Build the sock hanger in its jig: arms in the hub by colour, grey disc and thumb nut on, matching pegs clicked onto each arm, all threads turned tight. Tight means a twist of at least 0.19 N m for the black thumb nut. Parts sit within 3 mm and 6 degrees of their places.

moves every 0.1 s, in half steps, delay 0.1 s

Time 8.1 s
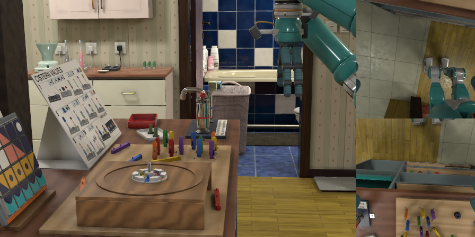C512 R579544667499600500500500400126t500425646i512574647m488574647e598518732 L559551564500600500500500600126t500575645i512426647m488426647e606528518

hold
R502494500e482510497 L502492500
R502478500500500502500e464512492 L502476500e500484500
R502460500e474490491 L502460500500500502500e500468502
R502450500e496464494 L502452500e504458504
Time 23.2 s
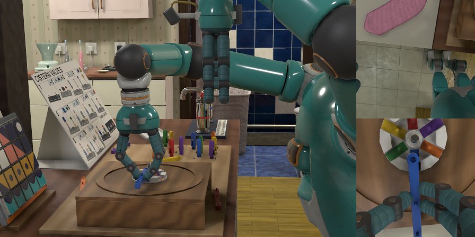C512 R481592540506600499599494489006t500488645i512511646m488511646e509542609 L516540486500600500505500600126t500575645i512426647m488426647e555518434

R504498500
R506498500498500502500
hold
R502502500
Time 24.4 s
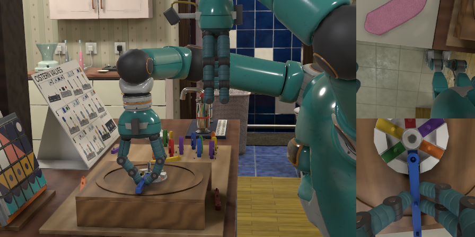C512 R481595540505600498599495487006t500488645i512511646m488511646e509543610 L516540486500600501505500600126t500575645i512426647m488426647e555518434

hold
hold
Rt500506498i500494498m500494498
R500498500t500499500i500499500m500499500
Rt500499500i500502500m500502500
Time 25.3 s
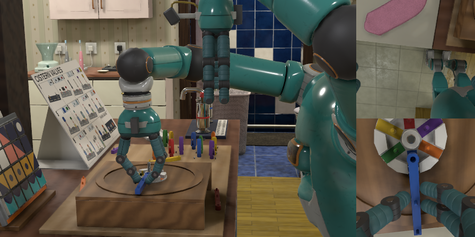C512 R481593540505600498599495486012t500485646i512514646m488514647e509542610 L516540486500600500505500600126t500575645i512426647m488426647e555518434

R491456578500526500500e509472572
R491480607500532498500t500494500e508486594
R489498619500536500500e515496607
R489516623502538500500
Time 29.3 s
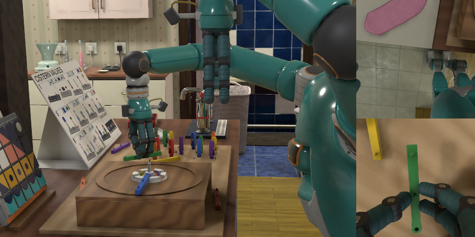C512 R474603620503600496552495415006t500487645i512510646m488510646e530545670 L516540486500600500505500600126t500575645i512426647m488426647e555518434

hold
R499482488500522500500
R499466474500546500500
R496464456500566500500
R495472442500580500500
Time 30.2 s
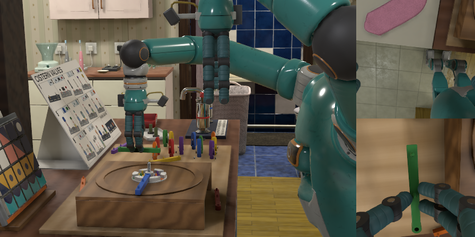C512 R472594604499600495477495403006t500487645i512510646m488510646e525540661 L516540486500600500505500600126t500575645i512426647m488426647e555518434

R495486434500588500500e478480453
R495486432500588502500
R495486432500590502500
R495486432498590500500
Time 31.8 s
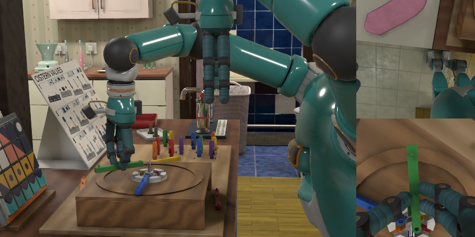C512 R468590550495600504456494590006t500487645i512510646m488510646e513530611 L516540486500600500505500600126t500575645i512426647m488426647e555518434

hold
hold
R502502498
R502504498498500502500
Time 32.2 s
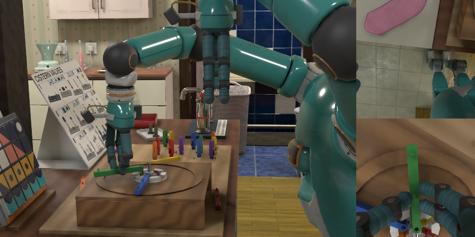C512 R468592550496600504459495591006t500487645i512510646m488510646e513530610 L516540486500600500505500600126t500575645i512426647m488426647e555518434

R500506498
R500506500
R500510500
R500514500500502500500
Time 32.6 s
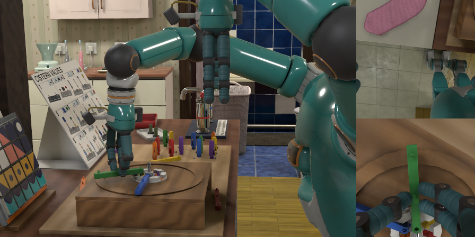C512 R469593550495600503459495591006t500487645i512510646m488510646e512531611 L516540486500600500505500600126t500575645i512426647m488426647e555518434

R500514502500506500500
R500510502500508500500
hold
hold
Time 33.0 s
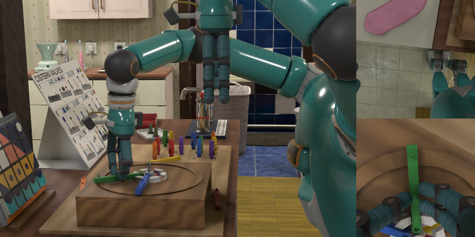C512 R468596550495600503463495593006t500487645i512510646m488510646e512532611 L516540486500600501505500600126t500575645i512426647m488426647e555518434

hold
Rt500506497i500495498m500495498
R500498500t500499500i500499500m500499500
Rt500499500i500502500m500501500
R500496500t500498500i500503500m500503500
R498478502t500497500i500504500m500504500
R498460510500498500500t500492500i500509500m500509500
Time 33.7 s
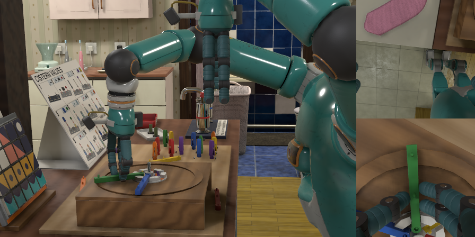C512 R468595550495600503463495593010t500485645i512512646m488512646e512532611 L516540486500600500505500600126t500575645i512426647m488426647e555518434

R496458540500492500500t500489500i500513500m500513500e509474532
R493470574500486498500t500491500m500511500
R486484603500482498500
R485496617502480498500
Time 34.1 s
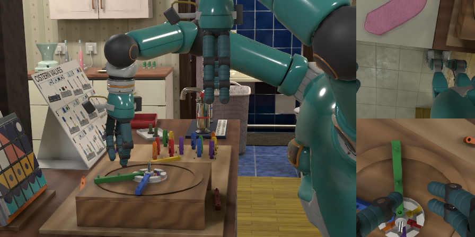C512 R467587558495600503458495591031t500475645i512523646m488523646e514527618 L516540486500600501505499600126t500575645i512426647m488426647e555518434

R485502621502480500500t500499500e516502591
R487506621500478500500m500501500e524500591
R487508621500478498500
R487512621502478498500
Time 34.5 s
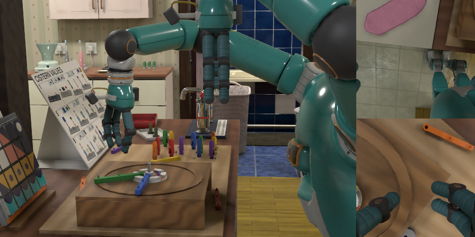C512 R464587584494600503444495583036t500473645i512526646m488526647e518528639 L516540486500600501505499600126t500575645i512426647m488426647e555518434

R485514621502478498500
R485514621500478498500
R485514621500480500500e531516561
R485516621502480500500e532512553
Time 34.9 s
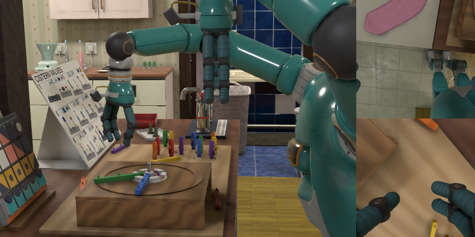C512 R461590610495600502432495573037t500473645i512526646m488526647e524532655 L516540486500600501505499600126t500575645i512426647m488426647e555518434

R485518621502478500500e526516545
R485518619502478498500e524520539
R487520619500478498500e519520533
R485520619500478500500e519520529
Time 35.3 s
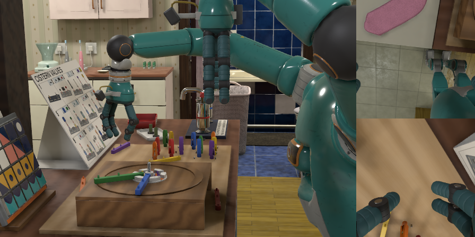C512 R458593636495600502421495561037t500473645i512526646m488526647e530536665 L516540486500600501505499600126t500575645i512426647m488426647e555518434

R485524619502478500500e513522521
R485524619502478500500e507522514
R487526617502478500500
R487528609502480500500
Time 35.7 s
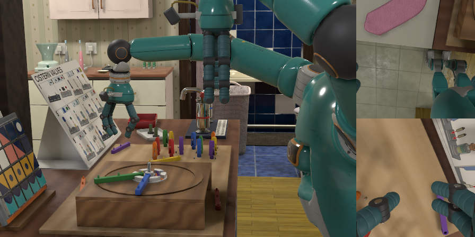C512 R455598662495600502412495548037t500473645i512526646m488527647e532540670 L516540486500600501505499600126t500575645i512426647m488426647e555518434

R490526583502484500500
R494524556502488502500
R497514526
R498504510
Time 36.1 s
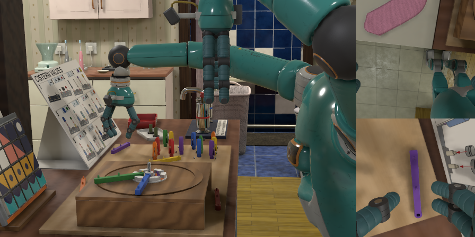C512 R453604681495600502407495537037t500473645i512526646m488527647e530546670 L516540486500600501505500600126t500575645i512426647m488426647e555518434

hold
hold
R500510498t500504500i500496500m500496500
R500522498i500495500m500495500
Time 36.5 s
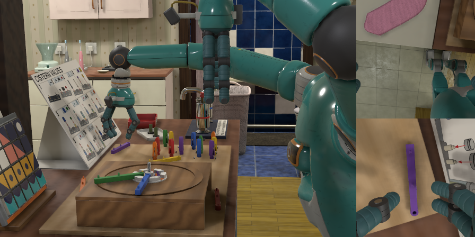C512 R453605682495600502407494536037t500473645i512526646m488527647e530546670 L516540486500600501505499600126t500575645i512426647m488426647e555518434

R500530498t500504500m500495500
R500528498t500504500i500495500m500495500
R502524498t500504500i500495500m500495500
R500518500t500504500i500495500m500495500
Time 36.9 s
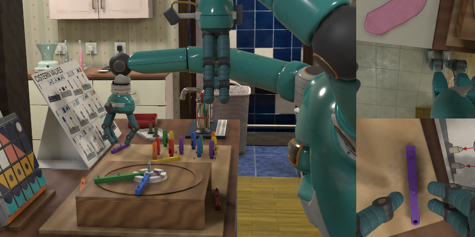C512 R453610681495600502407494536027t500477645i512521646m488521647e530549670 L516540486500600500505500600126t500575645i512426647m488426647e555518434

R500510500t500504500i500495500m500495500
Rt500504500i500495500m500495500
R500502500t500504500i500495500m500495500
Rt500504500i500495500m500495500
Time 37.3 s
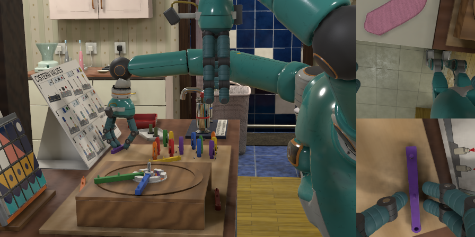C512 R453613681494600502407494536016t500482645i512515646m488515647e530550671 L516540486500600500505500600126t500575645i512426647m488426647e555518434

Rt500504500i500495500m500495500
Rt500504500i500495500m500495500
Rt500501500i500499500m500499500
R500498500t500505498i500496498m500496498
R500494500t500510495i500493496m500493496
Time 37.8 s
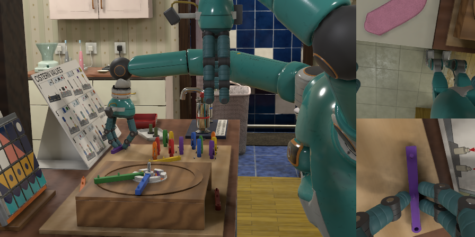C512 R453613681494600502407494536008t500486646i512511647m488511647e530550671 L516540486500600501505500600126t500575645i512426647m488426647e555518434

R500486500t500513494i500490495m500490495
R500472500i500491496m500491496
R500462500
R500460500e496476492
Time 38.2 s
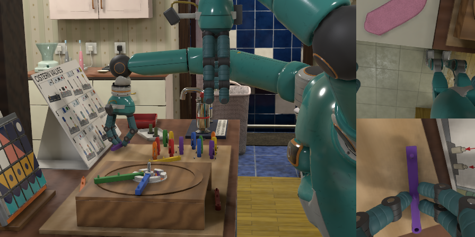C512 R453610681495600502407494536006t500487645i512510646m488510646e530549670 L516540486500600500505500600126t500575645i512426647m488426647e555518434

R500468500500500498500e496480490 Le498502500
R498480498
hold
hold
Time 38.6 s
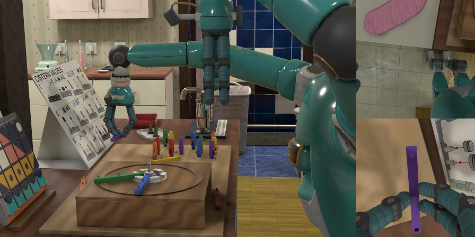C512 R453604681496600502407495536006t500487645i512510646m488510646e529546669 L516540486500600500505500600126t500575645i512426647m488426647e555519434

hold
hold
hold
R509490480500486500500
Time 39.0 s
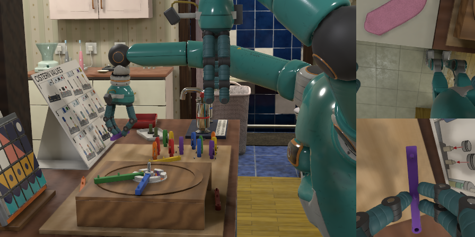C512 R453603681495600502407495536006t500487645i512510646m488510646e530545669 L516540486500600500505500600126t500575645i512426647m488426647e555518434

R520480453498472500500
R529476427498458500500
R536478410500448500500
R540480400500442500500
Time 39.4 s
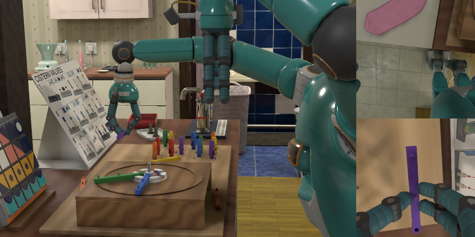C512 R457599670495600501401495513006t500487645i512510646m488510646e534542672 L516540486500600501505500600126t500575645i512426647m488426647e555518434

R540482398498442500500e518478509
R540484398498442498500
R540486396498442498500
R540488396498442498500
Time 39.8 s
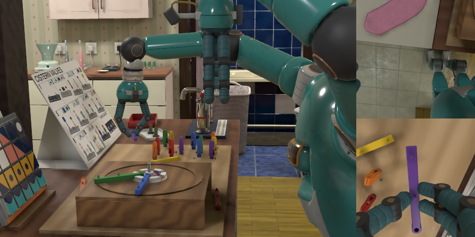C512 R466595648495600499405494470006t500487645i512510646m488510646e539538675 L516540486500600501505499600126t500575645i512426647m488426647e555518434

R540488398498442498500
R538488398498442498500
R538488396498442498500e481490479
R540490398498442498500e477486473
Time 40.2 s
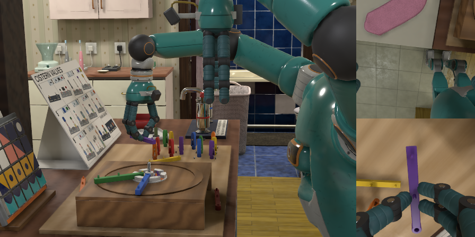C512 R474592625496600496426495433006t500487645i512510646m488510646e537537673 L516540486500600500505500600126t500575645i512426647m488426647e555518434

R540490398498442498500e473486467
R538490398500442500500
R538494398500442500500
R538492398498442498500
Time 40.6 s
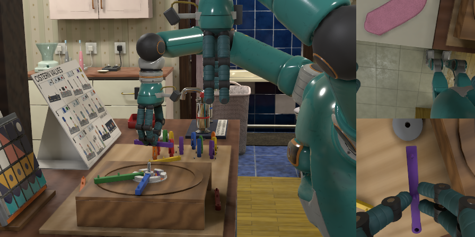C512 R483590603498600495462495408006t500487645i512510646m488510646e532534666 L516540486500600500505500600126t500575645i512426647m488426647e555518434

R540494396498442498500
R540496398500442498500e461492438
R540496398500444498500e463488430
R538498400500444500500
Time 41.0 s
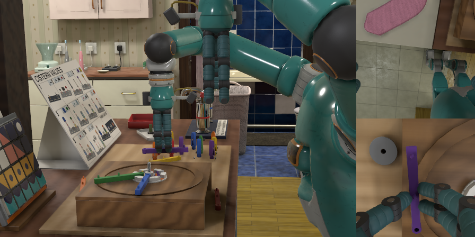C512 R492589581502600495505495400006t500487645i512510646m488510646e523533654 L516539486500600500505500600126t500575645i512426647m488426647e555518434

R534504408498448500500
R525512433498462498500
R514518459500476498500
R507512482500488500500
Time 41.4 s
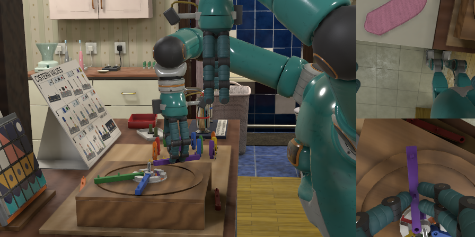C512 R498591564504600496537495407006t500487645i512510646m488510646e516533640 L516540486500600500505500600126t500575645i512426647m488426647e555518434

hold
R500500500
hold
hold
R498502500
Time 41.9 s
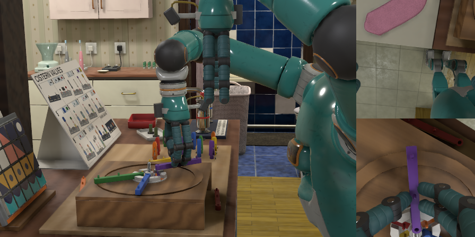C512 R499592562504600496540495409006t500487645i512510646m488510646e515534638 L516540486500600500505500600126t500575645i512426647m488426647e555518434

R498502502500502502500
R498504502
R498506500500500502500
R500512498
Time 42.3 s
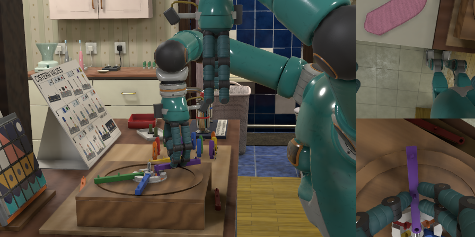C512 R498592563503600496539495408006t500487645i512510646m488510646e515534638 L516540486500600501505500600126t500575645i512426647m488426647e555518434

R502514498500502500500
R502512498500506500500
R502510498500508500500
hold
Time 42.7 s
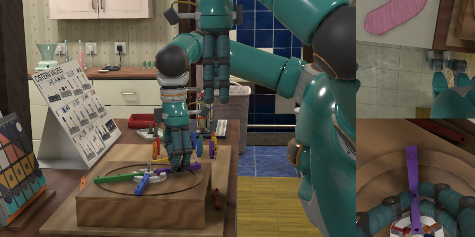C512 R499595562502600496537495407006t500487645i512510646m488510646e514535638 L516540486500600501505500600126t500575645i512426647m488426647e555518434

hold
hold
Rt500506498i500495499m500495499
R498498500t500500499i500499500m500499500
Rt500498500i500501500m500501500
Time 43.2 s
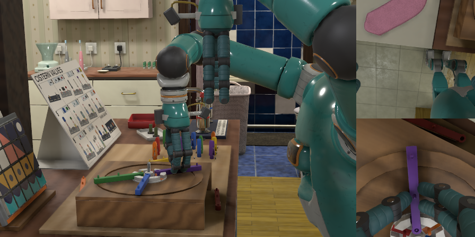C512 R499595562502600496536495407006t500487645i512510646m488510646e514536638 L516540486500600501505500600126t500575645i512426647m488426647e555518434

R500496500t500497500i500503500m500503500
R500476500500502500500t500497500i500504500m500504500e506484502
R494456504500510500500t500493500i500509500m500509500e510472500
R471452513500528500500t500489500i500513500m500513500e512472505
